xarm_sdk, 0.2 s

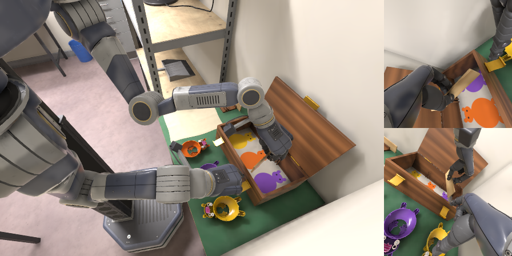R 420 -193 131, 17 4 -99, 96 21 17, 72, tips 15 -12 123, 16 105 124, 6 44 74, -10 40 66, -21 39 60. L 588 -123 141, 23 12 -97, -46 89 0, 0, tips 15 -39 124, 23 -55 125, 7 -53 126, -10 -43 56, -22 -41 51. Base. Camera 306 -369 656, 7 61 -79, 99 -15 -3
right.set_servo_cartesian([419.7, -192.8, 131.2, 170.2, -0.1, 102.1])
right.set_gripper_position(637)
right.move_thumb(15.1, -12.3, 123.0)
right.move_index(15.5, 105.5, 123.8)
right.move_middle(5.9, 43.8, 74.4)
right.move_ring(-9.9, 40.1, 66.4)
right.move_little(-21.1, 39.1, 60.0)
left.set_servo_cartesian([588.4, -123.2, 141.4, 179.8, 14.9, -152.9])
left.set_gripper_position(0)
left.move_thumb(14.8, -39.0, 123.9)
left.move_index(23.3, -54.6, 125.2)
left.move_middle(6.6, -53.3, 125.7)
left.move_ring(-9.9, -43.0, 55.8)
left.move_little(-21.7, -41.5, 50.9)
base.move(0.0, 0.0, 0.0)

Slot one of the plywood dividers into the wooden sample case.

right.set_servo_cartesian([419.8, -193.0, 131.1, 170.2, -0.1, 102.1])
right.move_thumb(14.9, -12.0, 123.1)
right.move_index(15.7, 105.6, 124.2)
right.move_middle(5.9, 43.8, 74.3)
right.move_ring(-10.0, 40.4, 66.3)
right.move_little(-21.4, 39.3, 60.2)
left.set_servo_cartesian([590.5, -123.7, 136.6, 180.2, 15.4, -154.3])
left.move_thumb(15.7, -54.6, 118.0)
left.move_index(22.0, -47.7, 122.5)
left.move_middle(5.4, -44.8, 121.7)
left.move_ring(-10.3, -42.4, 55.9)
left.move_little(-21.0, -40.7, 51.8)
base.move(-0.2, 0.0, 0.0)
